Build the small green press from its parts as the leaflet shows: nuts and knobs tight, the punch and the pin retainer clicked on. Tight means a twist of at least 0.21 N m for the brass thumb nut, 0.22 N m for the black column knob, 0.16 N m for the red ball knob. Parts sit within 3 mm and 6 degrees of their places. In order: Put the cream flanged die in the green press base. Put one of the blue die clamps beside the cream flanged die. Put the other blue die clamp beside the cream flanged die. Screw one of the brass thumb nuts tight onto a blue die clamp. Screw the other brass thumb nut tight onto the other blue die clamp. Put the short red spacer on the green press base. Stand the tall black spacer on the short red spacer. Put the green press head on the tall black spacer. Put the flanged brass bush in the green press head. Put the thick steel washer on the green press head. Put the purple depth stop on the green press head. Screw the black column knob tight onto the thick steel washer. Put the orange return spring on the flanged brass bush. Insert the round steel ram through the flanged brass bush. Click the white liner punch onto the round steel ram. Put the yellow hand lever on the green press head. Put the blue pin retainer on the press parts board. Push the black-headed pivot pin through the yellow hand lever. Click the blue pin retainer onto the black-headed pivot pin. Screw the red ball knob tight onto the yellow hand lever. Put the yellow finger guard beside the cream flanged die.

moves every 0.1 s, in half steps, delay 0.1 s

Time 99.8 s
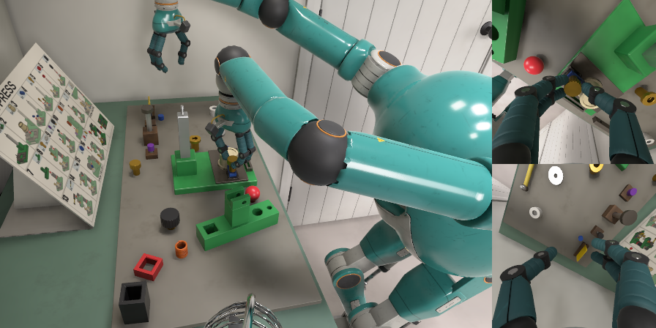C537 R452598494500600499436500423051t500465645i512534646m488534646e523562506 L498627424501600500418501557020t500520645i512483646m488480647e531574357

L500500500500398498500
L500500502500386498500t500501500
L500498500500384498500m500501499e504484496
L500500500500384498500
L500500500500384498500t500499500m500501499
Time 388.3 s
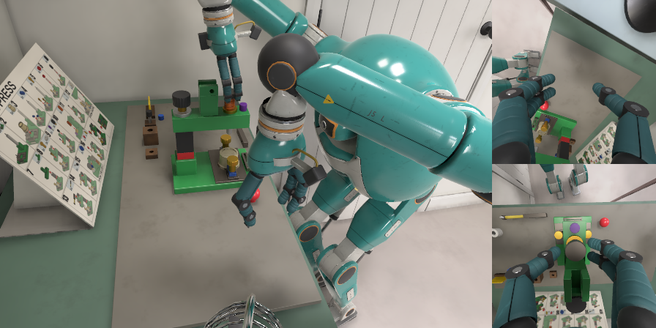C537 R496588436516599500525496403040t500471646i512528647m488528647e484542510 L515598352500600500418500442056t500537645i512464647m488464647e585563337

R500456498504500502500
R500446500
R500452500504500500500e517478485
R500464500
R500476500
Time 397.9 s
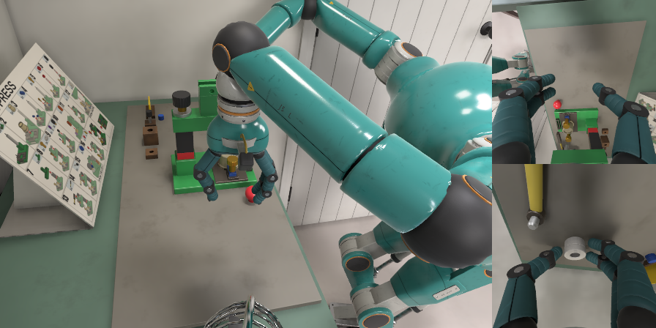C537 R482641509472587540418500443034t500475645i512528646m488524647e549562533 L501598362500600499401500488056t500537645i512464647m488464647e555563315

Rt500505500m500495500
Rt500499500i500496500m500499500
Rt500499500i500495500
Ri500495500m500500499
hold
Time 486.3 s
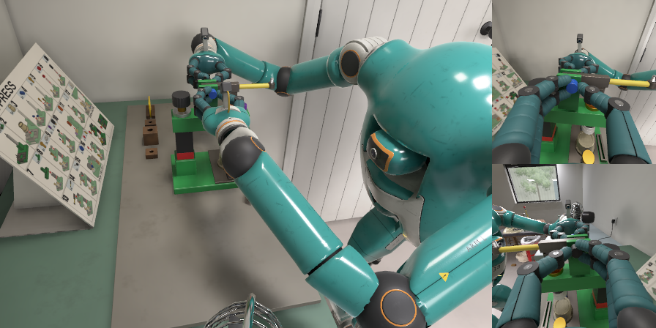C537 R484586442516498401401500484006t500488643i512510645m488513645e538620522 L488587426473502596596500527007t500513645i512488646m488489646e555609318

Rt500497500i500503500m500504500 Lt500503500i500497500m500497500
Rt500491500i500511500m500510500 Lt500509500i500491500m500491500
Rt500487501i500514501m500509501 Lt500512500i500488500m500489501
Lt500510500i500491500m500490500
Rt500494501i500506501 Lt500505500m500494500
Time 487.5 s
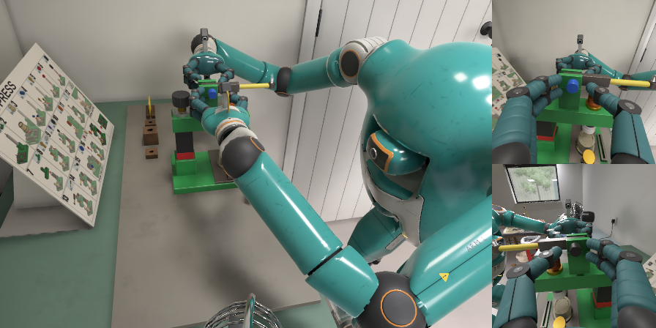C537 R484586442516498401401500484036t500473645i512526646m488526646e538621522 L488587426473502596596500527035t500527645i512474646m488475646e555608318

R490504541510500501500 L512504461488500497500
R485506549524500503500 L516504465471502492500
R481504549536500504500 L517504473459502488500
R480506545542500506500 L517508477455502486500
R482508541544500506500 L517508479453500487500
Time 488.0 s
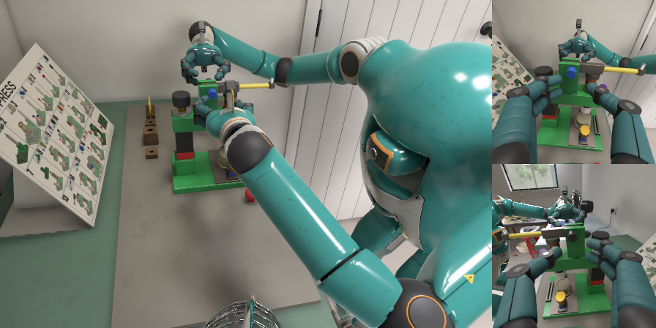C537 R481587453516514402401501484036t500473645i512526646m488526646e537612527 L491589417474521594596500527035t500527645i512474646m488475646e556597309

R482508539544500506500 L517508481453500487500
R482508539546500507500 L515508481453500487500e488404505
R482508541546500507500 L513510481453500487500
R482508541544500508500 L515508481453502487500
R482510539544500506500 L515510483453502487500
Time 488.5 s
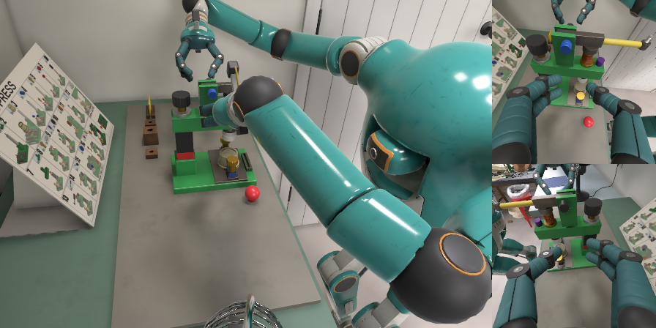C537 R476590464513553416401501485036t500473645i512526646m488526646e533592532 L495592411479561576596499527035t500527645i512474646m488475646e553572308

R482508539544500506500 L515508483453500489500
R482508537544500508500 L515510483453500489500
R482510537546500507500 L515510483453500487500
R482510537546498507500e495426490 L515512483453500487500
R482510537544500508500e497426488 L513512483453502487500e487448563
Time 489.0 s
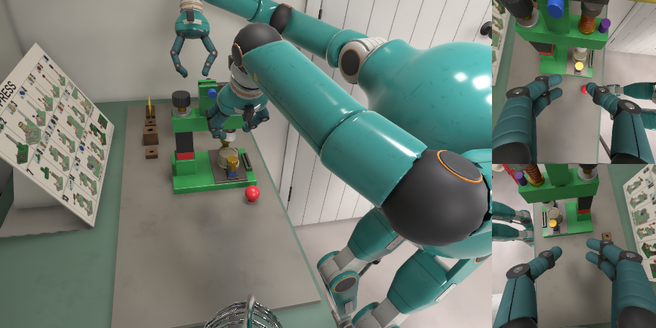C537 R471594475509583445401501485036t500473645i512526646m488526646e531574531 L500595405488589544596499527035t500527645i512474646m488475646e549556318

R482510537544500508500e495444486 L513512483453502487500
R482508537544500508500 L513510487457500490500
R482510537542500506500 L511510489466500492500
R484510531536500506500 L506506492478500493500
R487508521530500504500 L504504496486500497500
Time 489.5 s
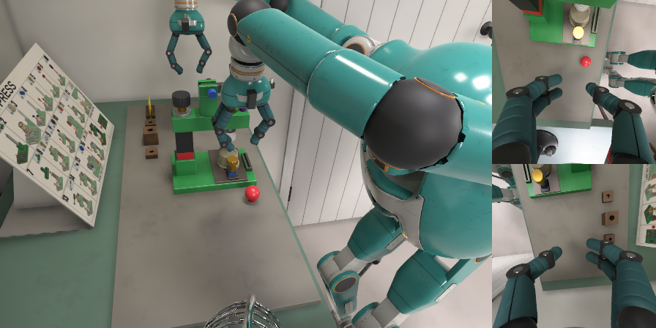C537 R466597486504598482401501485036t500473645i512526646m488526646e528563527 L504598400498600506596500527035t500527645i512474646m488475646e546546334

R493504514520500503500 L502504498492500498500
R496502508512500503500e496496496
R498502506508500502500e502494500 L500500500
Re502494500
hold
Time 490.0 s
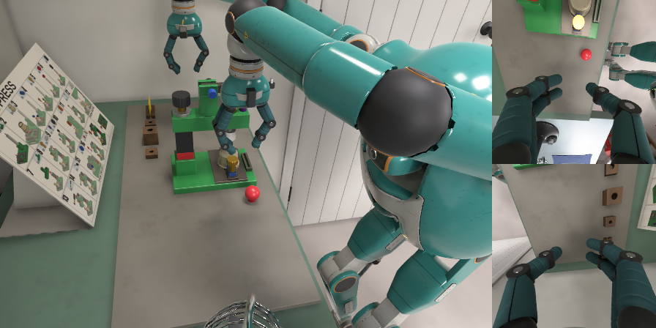C537 R464598490500600500401500485036t500473645i512526646m488526646e525564525 L504599399500600499596500527035t500527645i512474646m488475646e545545337

hold
L502502500500502500500t500501500i500499500m500498500
L506514506500508500500t500510500i500490500m500490500
L511532513500518500500t500511500i500489500m500489500
L519556525500532500500
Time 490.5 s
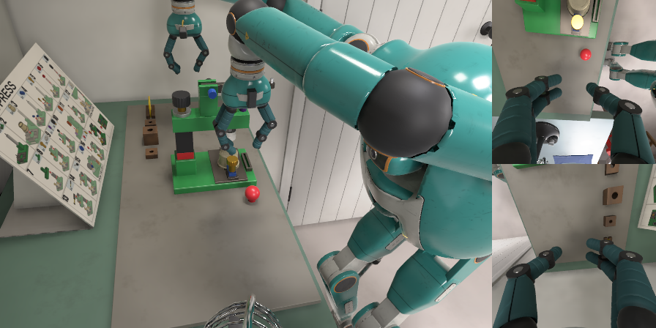C537 R464598490501600500401501485036t500473645i512526646m488526646e525563525 L505600400500600499597500525039t500529645i512472646m488472646e545546337

L526576535500542500500t500504500
L530582536500544500500e487540513
L528578533500542500500e489538513
L517564521500528502500e491530513
L509550512502514500500
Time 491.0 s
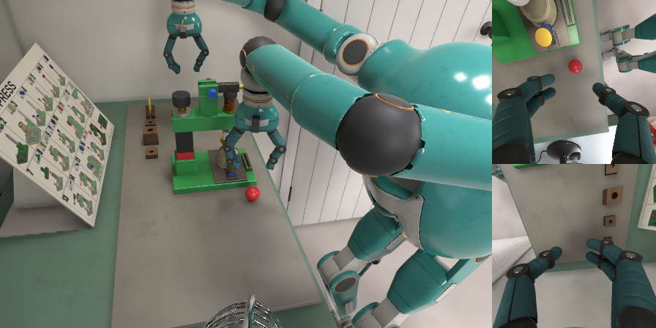C537 R464598490501600500401501485036t500473645i512526646m488526646e525563525 L511618408500600499599500490056t500537645i512464646m488464646e542555340

L502530504
L500520502500502500500
L500508500
hold
hold
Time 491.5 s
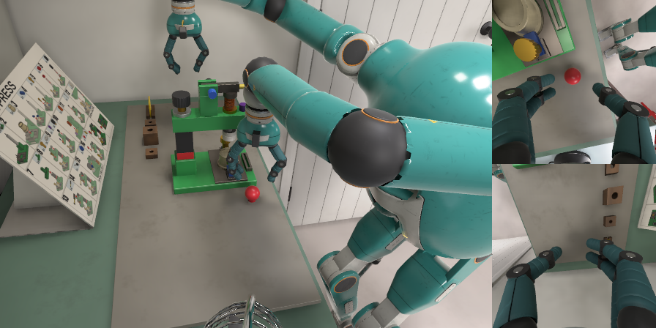C537 R464598490501600500401501485036t500473645i512526646m488526646e525563525 L512627409500600499599500483056t500537645i512464646m488464646e541560341

L500500500
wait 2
L498514498500498500500t500495500i500505500m500505500
L496528496
L496538496502498502500t500499500i500501500m500501500
L496542498t500493499i500506500m500505500
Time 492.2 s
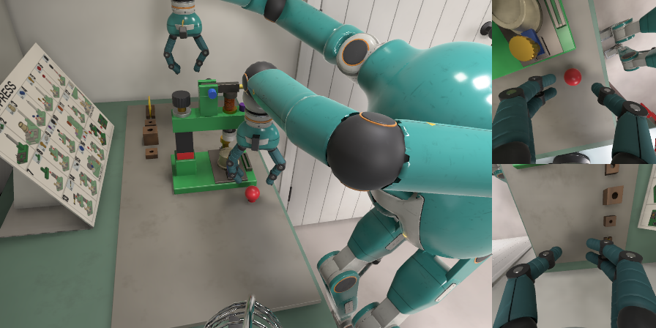C537 R464598490501600500401501485036t500473645i512526646m488526646e525563525 L511629409500600499599500484051t500534645i512466646m488467646e540561340

L498538498t500499500i500500501m500500501
L500532500t500493499i500505500m500505500
L500524500t500502500i500499500m500499500
L500514500
L500506500t500503501i500499500m500499500
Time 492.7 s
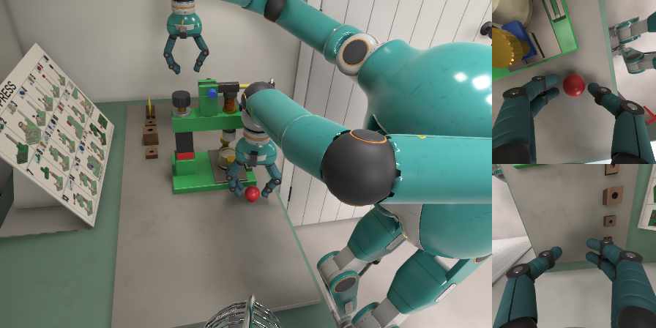C537 R464598490501600500401501485036t500473645i512526646m488526646e525563525 L511639409499600500599501484042t500529645i512470647m488470647e540567340

hold
hold
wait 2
Lt500495500i500505500m500505500
hold
Lt500495500i500505500m500505500
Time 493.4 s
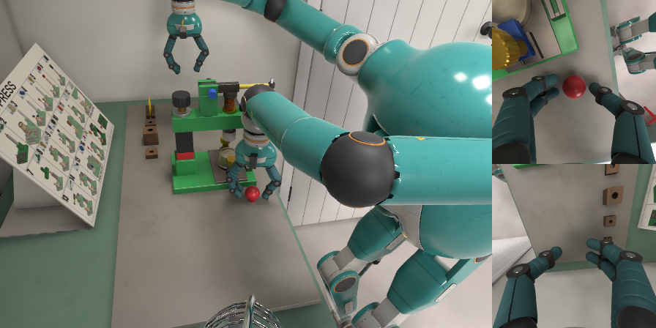C537 R464598490501600500401501485036t500473645i512526646m488526646e525563525 L511639409499600500599501484042t500530646i512471647m488471647e540567340

Lt500494500i500505500m500505500
Lt500494500i500505500m500505500
Lt500494500i500505500m500505500
Lt500497500i500505500m500505500
Lt500498499i500501500m500501500
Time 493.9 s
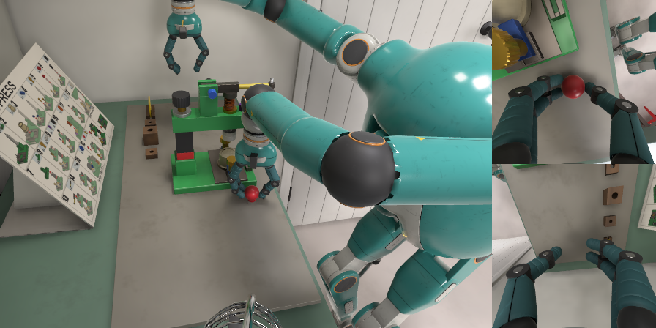C537 R464598490501600500401501485036t500473645i512526646m488526646e525563525 L511639409499600500599501484030t500524646i512476647m488477647e540567340

Lt500491497i500505498m500505498
Lt500485495i500510497m500509497
Lt500481493i500514495m500513496
Lm500513496
L500490500i500515496m500514496
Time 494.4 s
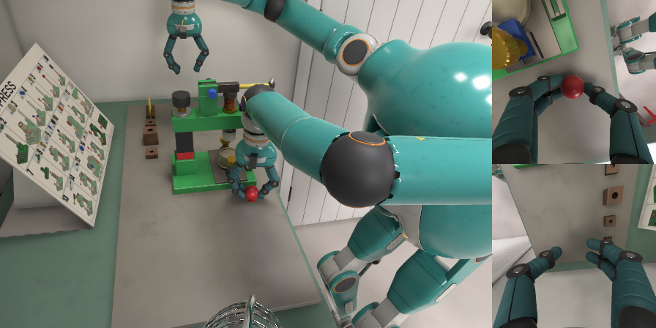C537 R464598490501600500401501485036t500473645i512526646m488526646e525563525 L511639409499600500599501484026t500521645i512477647m488478646e540567340

L500472500
L500446500i500515495e504464498
L500418500e508446498
L500396500
L500384500
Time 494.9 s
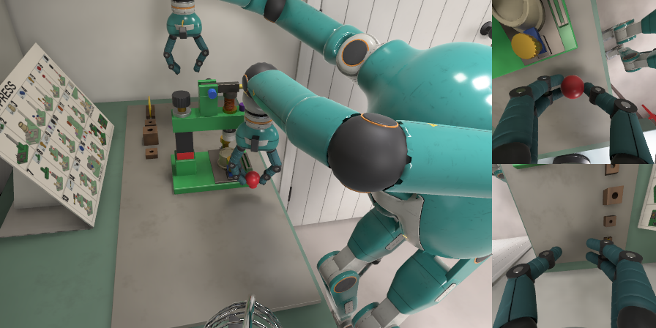C537 R464598490500600500401500485036t500473645i512526646m488526646e525563525 L511625409499600500599501485026t500521645i512477647m488478646e541561339

L502382504500506498500
L503378512500514498500
L505384526500526498500e514440535
L510394542500542500500
L513408551498554500500
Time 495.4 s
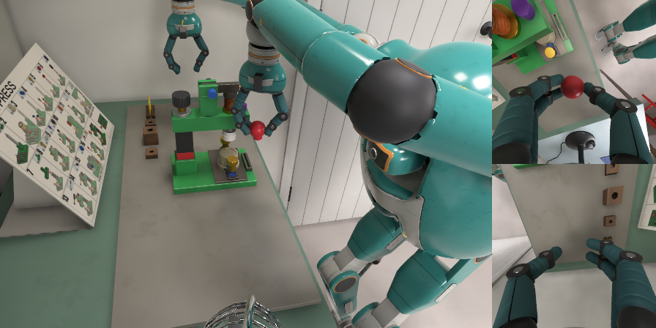C537 R464598490501600500401501485036t500473645i512526646m488526646e525563525 L512594413500600501596500471026t500521645i512477647m488478646e544545343

L513426553500558500500
L513442555500560500500
L513452555500560502500
L513458557500560502500
L513460557500560502500
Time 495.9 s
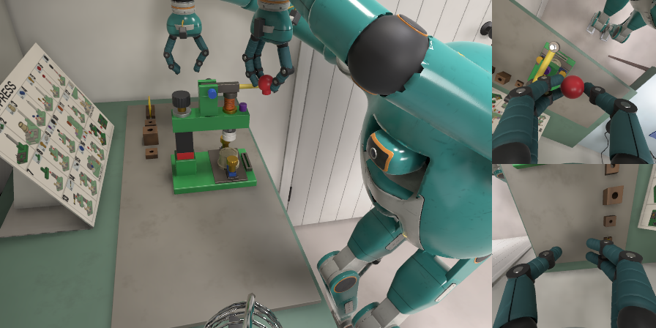C537 R464598490501600500401501485036t500473645i512526646m488526646e525563525 L516577427500600500566499425026t500521645i512477647m488478646e546538360

L513462555500558502500
L513466551500554502500
L510482540500544500500e519490547
L505508526500528500500
L503522512502514500500
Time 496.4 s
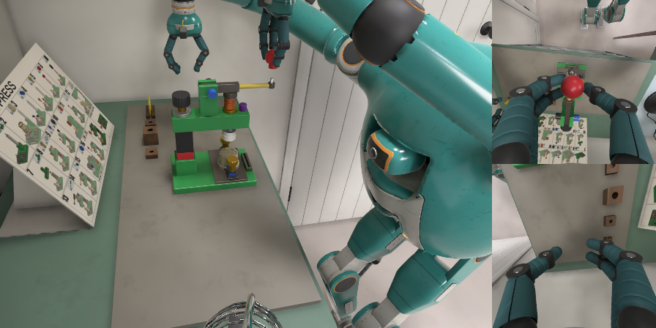C537 R464598490501600500401501485036t500473645i512526646m488526646e525563525 L519569440500600499525499403026t500521645i512477647m488478646e551535376

L500524504
L498514500
hold
hold
hold
hold
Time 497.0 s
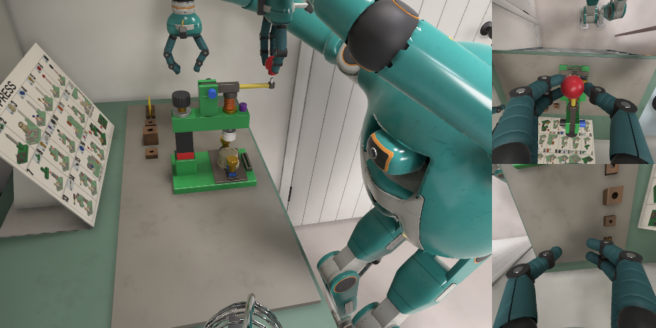C537 R464598490501600500401501485036t500473645i512526646m488526646e525563525 L519573441501600500522500402026t500521645i512477647m488478646e550537376

hold
L502500498498500502500
L504502496
L504502496
L502504498
L500504500
L500504500
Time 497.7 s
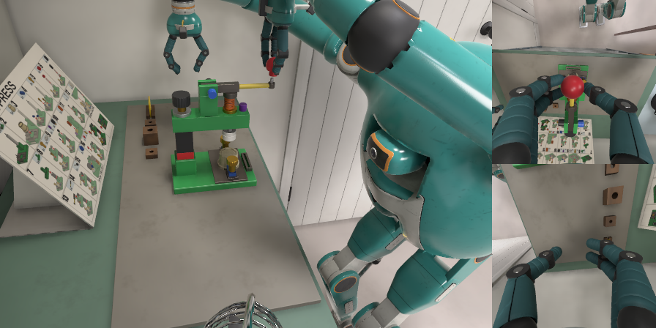C537 R464598490501600500401501485036t500473645i512526646m488526646e525563525 L520574440500600499522499402026t500521645i512477647m488478646e549537375

L500506500
L500506500
L500504500
L500504500t500484494i500515495m500514495
L500506500
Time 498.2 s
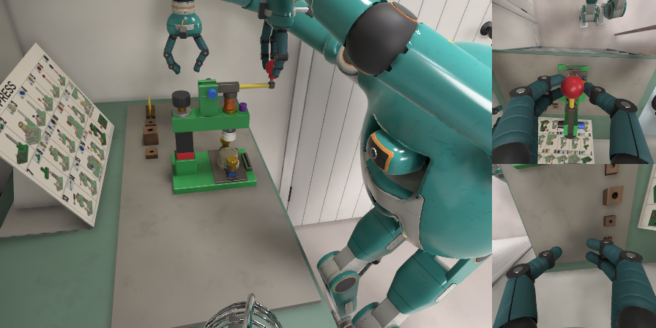C537 R464598490501600500401501485036t500473645i512526646m488526646e525563525 L519575440500600499522499402026t500521645i512477647m488478646e549538374

hold
L500504500
L500506500
L500506500
L500500500
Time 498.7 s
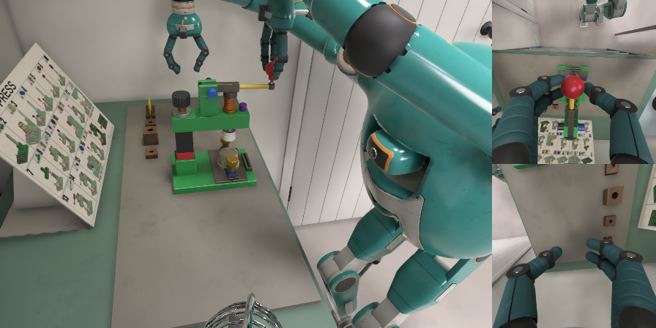C537 R464598490501600500401501485036t500473645i512526646m488526646e525563525 L520576440500600499522499402026t500521645i512477647m488478646e549538374

hold
hold
hold
hold
hold
L500494500
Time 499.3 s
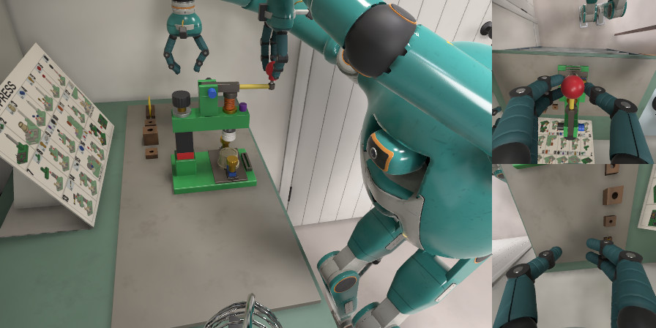C537 R464598490501600500401501485036t500473645i512526646m488526646e525563525 L520576440500600499522499402026t500521645i512477646m488478646e549538374

L500490500
L500492500
hold
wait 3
L498500500498500500500
hold
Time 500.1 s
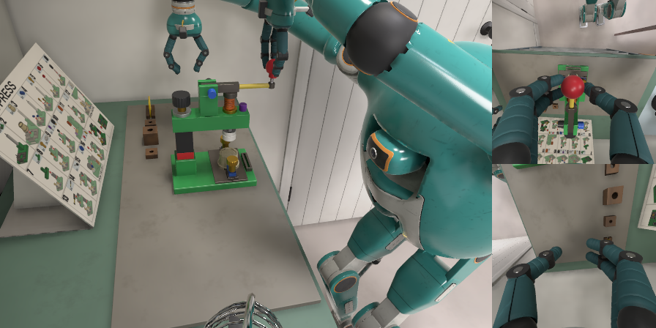C537 R464598490501600500401501485036t500473645i512526646m488526646e525563525 L520575440500600499522499402026t500521645i512477646m488478646e549538375

L498502502
hold
L498502500
hold
L500504500
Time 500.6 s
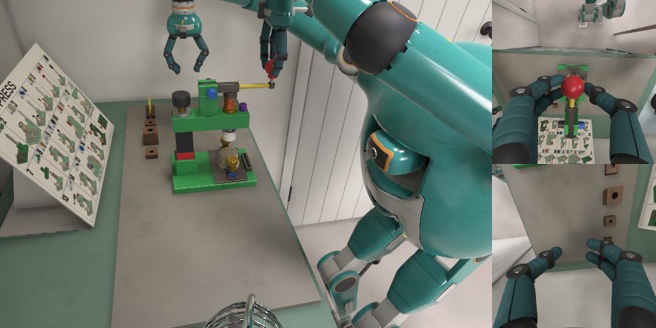C537 R464598490501600500401501485036t500473645i512526646m488526646e525563525 L519575441500600498522498402026t500521645i512477646m488478646e549538376

L500506500
L500506500
L500504500
L500504500
L500506500
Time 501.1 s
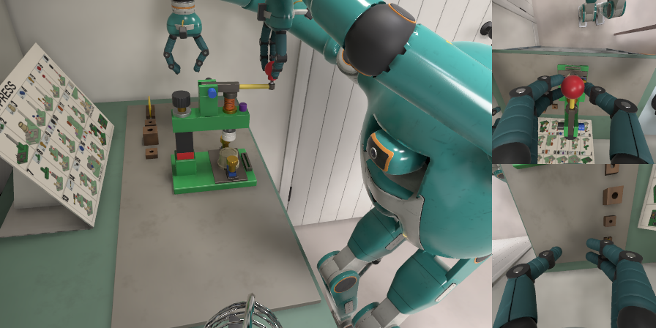C537 R464598490501600500401501485036t500473645i512526646m488526646e525563525 L519576441500600498522499402026t500521645i512477646m488478646e549538375

L500508500
L500500500
hold
hold
hold
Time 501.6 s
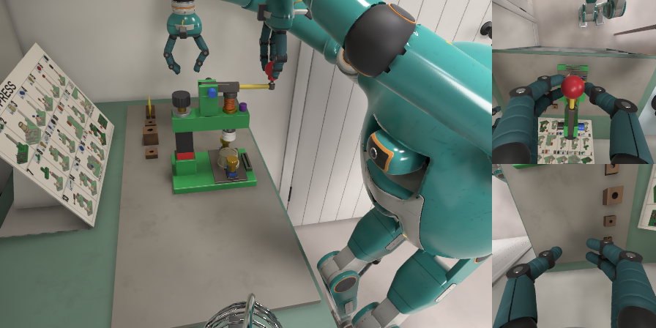C537 R464598490501600500401501485036t500473645i512526646m488526646e525563525 L519576440500600498522499402026t500521645i512478646m488479646e549538375

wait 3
L498502500
hold
L500504500
hold
hold
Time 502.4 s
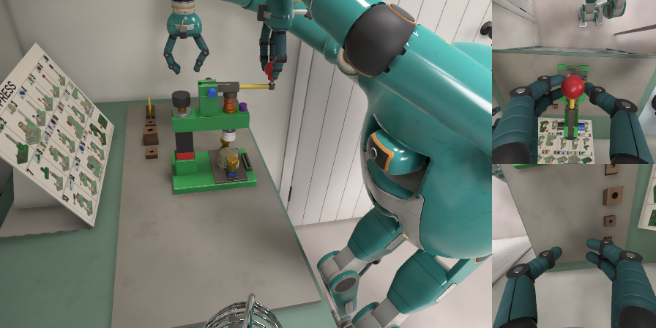C537 R464598490501600500401501485036t500473645i512526646m488526646e525563525 L519576441500600498522499402026t500521645i512478646m488479646e549538375

L498498498
L500496500
L500500502
L500504502
hold
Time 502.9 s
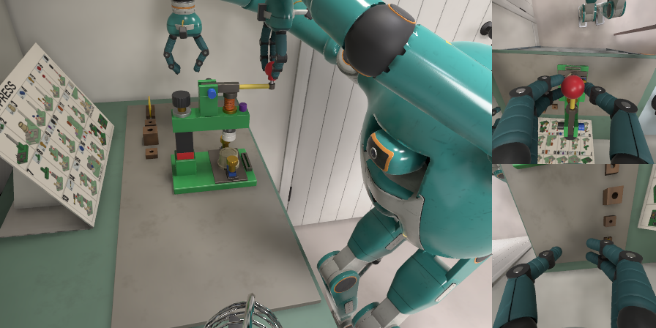C537 R464598490501600500401501485036t500473645i512526646m488526646e525563525 L519576441500600498522498402026t500521645i512478646m488479646e549539375

L500504500
L500504500
L500504500
L500504500
L500506500
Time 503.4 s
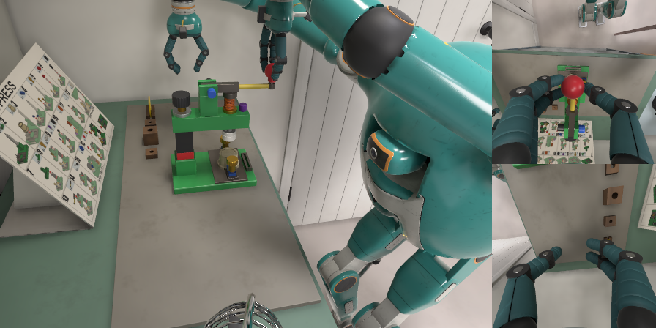C537 R464598490501600500401501485036t500473645i512526646m488526646e525563525 L519578441500600498522499402026t500521645i512478646m488479646e548539375

hold
L498506500
hold
L500506500
hold
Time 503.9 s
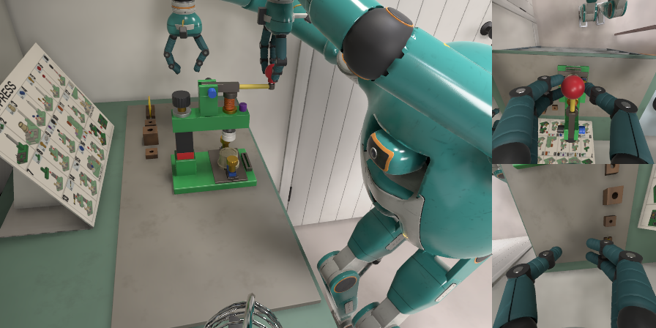C537 R464598490500600500401500485036t500473645i512526646m488526646e525563525 L519578441500600499522499402026t500522645i512478646m488479646e548540375

L500504500500500498500
L500504500502500500500
hold
hold
L500500500
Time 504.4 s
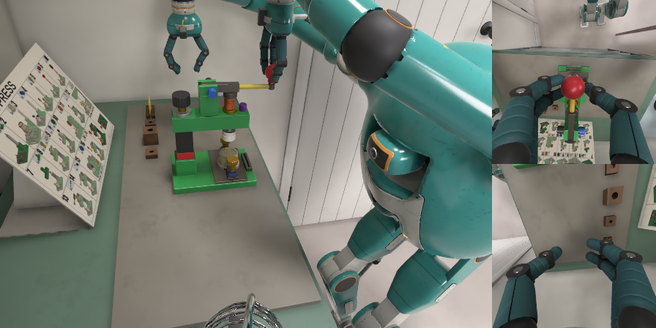C537 R464598490501600500401501485036t500473645i512526646m488526646e525563525 L519579441499600500522500402026t500522645i512478646m488479645e548540374

hold
hold
hold
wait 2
L500498500
L500496500
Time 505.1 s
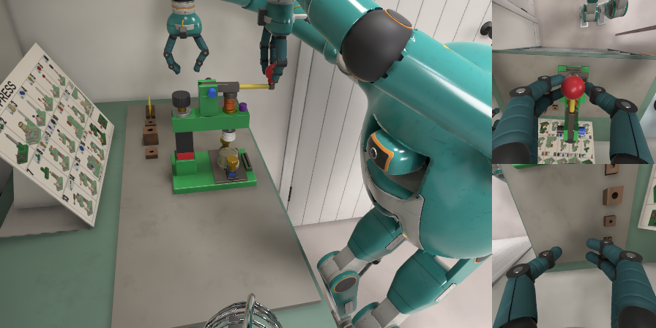C537 R464598490501600500401501485036t500473645i512526646m488526646e525563525 L519578441500600500522500402026t500522645i512478646m488479645e548540374

L500496500498500498500
hold
L500500502
hold
L500500500500502502500t500482493i500516494m500513496
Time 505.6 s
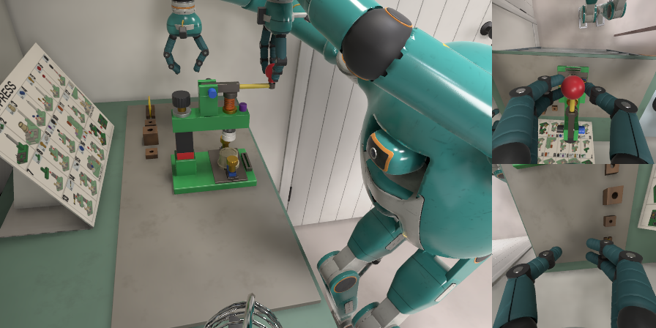C537 R464598490501600500401501485036t500473645i512526646m488526646e525563525 L519578441501600499522499402026t500522645i512478646m488479646e548540375

L500500500500512502500t500480493i500518494m500515496
L498500500500526500500m500515495
L498500500500544500500t500480492
L498500500500564502500
L498500500500588502500
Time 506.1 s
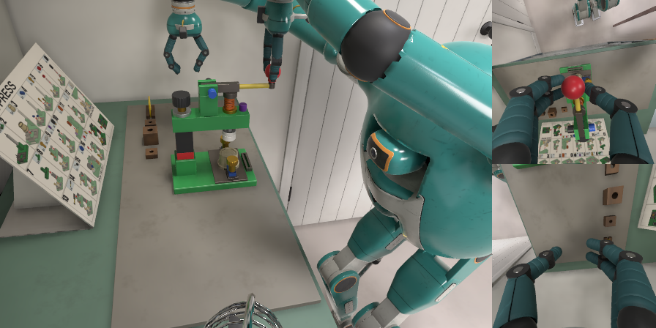C537 R464598490501600500401501485036t500473645i512526646m488526646e525563525 L519578441500600499497499400026t500522645i512478646m488480646e548540375

L498500500500604502500e498506498
L498500500500612502500
L498500502500614502500e502494500
L498500502500614502500e502490502
L498500502500612504500
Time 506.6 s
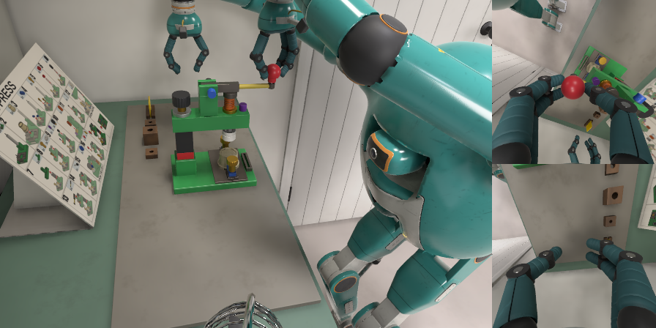C537 R464598490500600500401500485036t500473645i512526646m488526646e525563525 L519578441499600500416499446026t500522645i512478646m488480646e547542375

L498500502500612504500
L498500502500614504500e496508502
L498500502500614504500
L498500502500610504500
L498500502500596504500e498504500
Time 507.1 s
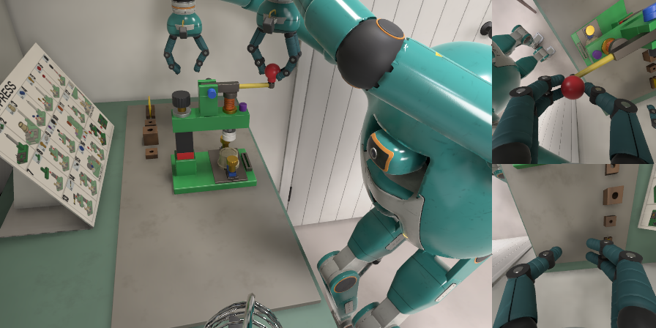C537 R464598490501600500401501485036t500473645i512526646m488526646e525563525 L519578442499600501411498546025t500522645i512478646m488480646e547543375

L498500502500576502500
L498500500500544502500
hold
hold
Li500516494m500514495
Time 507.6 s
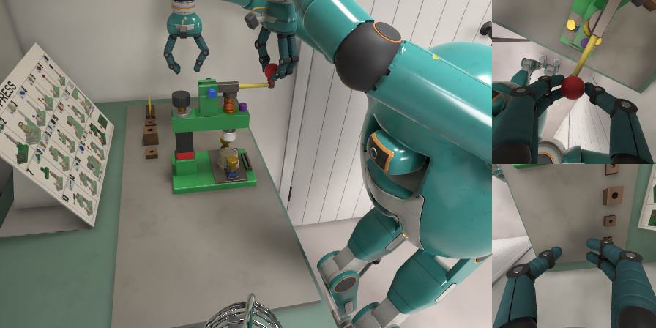C537 R464598490500600500401500485036t500473645i512526646m488526646e525563525 L519578442499600501441498581025t500522645i512479646m488480646e546544375

L496498498500494500500t500490497i500508498m500507498
L496494498500486498500t500501500i500500501m500500501
L496494498500470498500t500502500i500498500m500499500
L496496498502450500500t500503500i500498500m500498500
L498498498500420500500t500503499i500497499m500497499e508478492
L500498498500396498500i500497500e512466493
